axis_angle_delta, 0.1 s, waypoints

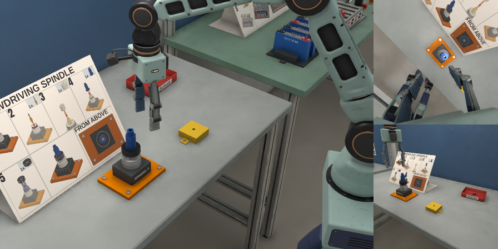R 570 -28 238, 1 0 -100, 65 -76 1, 80. Camera 259 983 977, 16 -79 -59, -97 -22 3

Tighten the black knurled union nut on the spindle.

position: -1.5 0.4 0.7; rotation: 0.00 0.24 0.97 2.1
